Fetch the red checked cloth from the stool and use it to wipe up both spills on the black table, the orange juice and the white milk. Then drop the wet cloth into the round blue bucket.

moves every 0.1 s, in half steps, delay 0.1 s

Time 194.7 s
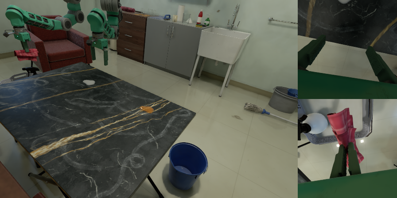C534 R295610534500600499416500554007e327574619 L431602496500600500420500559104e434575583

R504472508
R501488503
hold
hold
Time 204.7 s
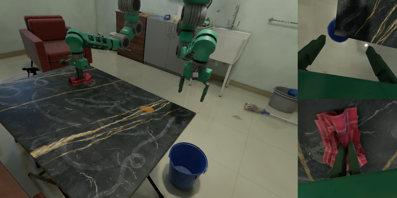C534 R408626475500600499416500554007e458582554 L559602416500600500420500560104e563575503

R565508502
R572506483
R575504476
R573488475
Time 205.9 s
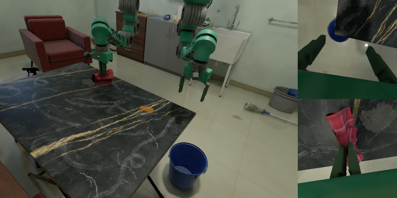C534 R447607458500600500416500554007e463575546 L560602415500600500420500560104e563575503

hold
R500500500
hold
hold
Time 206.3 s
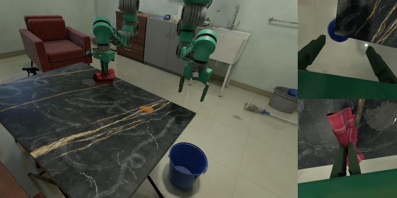C534 R447607458500600500416500554007e463575545 L560602416500600500420500560104e563575503

hold
hold
hold
hold
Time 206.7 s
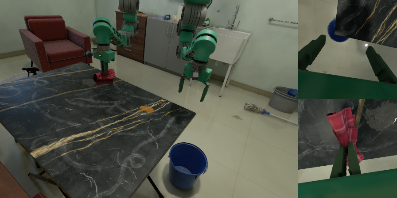C534 R447607458500600500416500554007e463575545 L560602416500600500420500560104e563575503

hold
hold
B501501505
B502504516
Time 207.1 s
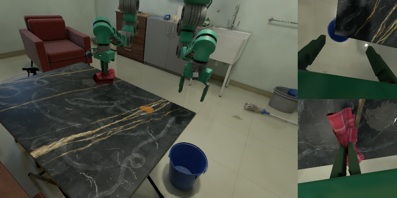C534 R447607457500600500416500554007e463575545 L560602416500600500420500560104e563575503

B503507529
B504510540
B505512550
B505514559
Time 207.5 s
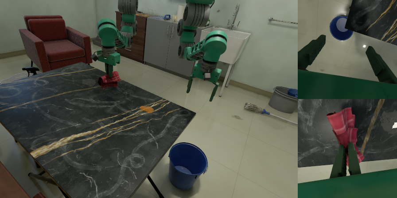C534 R457607448500600500411500545007e464575538 L573602417500600500414500551104e567575504

B506516566
B507518570
B507519574
B507518576
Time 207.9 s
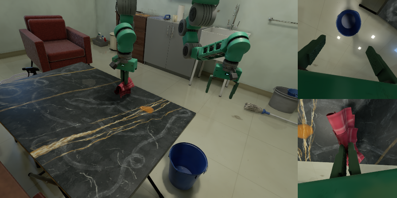C534 R485607429500600500403500523007e471575518 L604602427500600500405500530104e579575511

B506518575
B506518571
B506517568
B506515560
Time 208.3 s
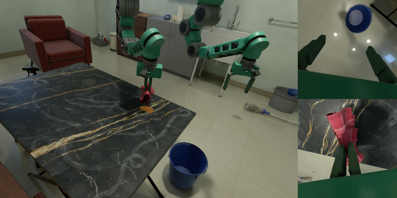C534 R510607420500600500400500504007e478575505 L628602441500600500401500510104e585575517

B505513552
B504510542
B503507532
B502504520
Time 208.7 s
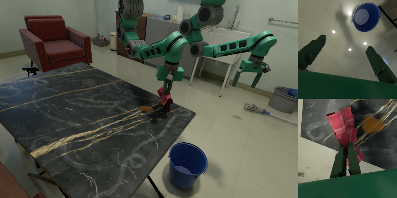C534 R533607415500600500401500487007e489575493 L646602455500600500400500494104e592575524

hold
hold
hold
hold
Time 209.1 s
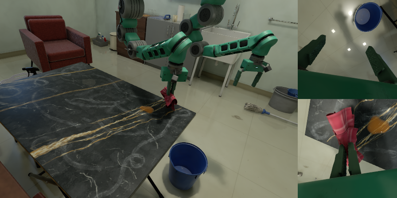C534 R534607415500600500401500486007e489575492 L646602456500600500400500493104e592575525

hold
hold
hold
hold
